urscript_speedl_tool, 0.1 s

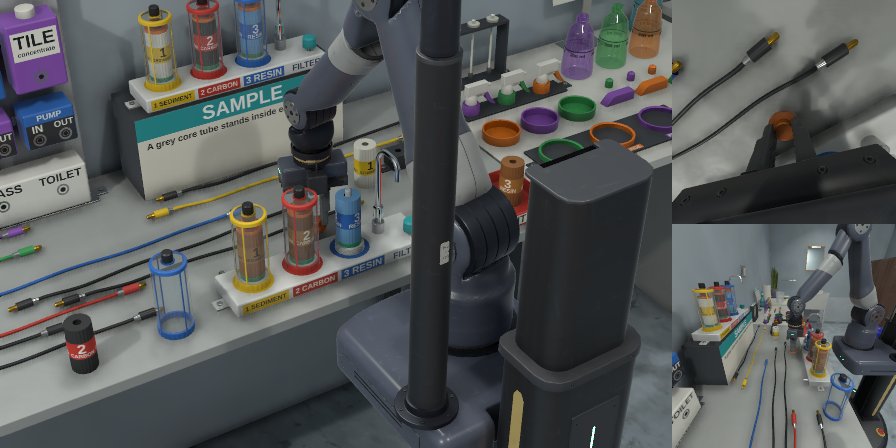R -58 1112 1590, 0 100 0, 97 -1 23, 22. Base. Camera 1949, -1 58 82, 100 2 0

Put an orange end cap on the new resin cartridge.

speedl(in_tool([-0.026, 0.003, -0.251, 0.00, 0.00, 0.00]), a=5)
rq_move(252)
set_base([0.000, 0.000, 0.00])
